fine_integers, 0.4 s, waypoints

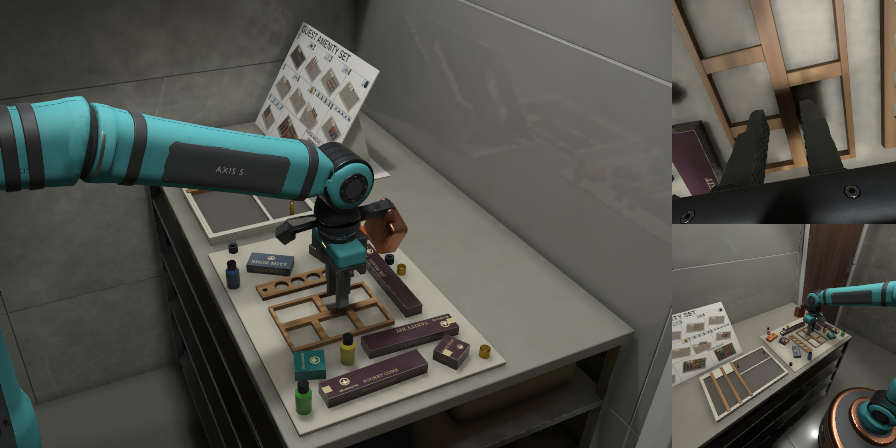R 584 115 53, 0 0 -100, -11 99 0, 26. Camera 311 -718 744, 26 81 -53, 95 -30 1
58387,11518,5298,1768,-31353,-27,2596

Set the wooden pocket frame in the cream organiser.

58418,11593,2130,1774,-31354,-32,2596
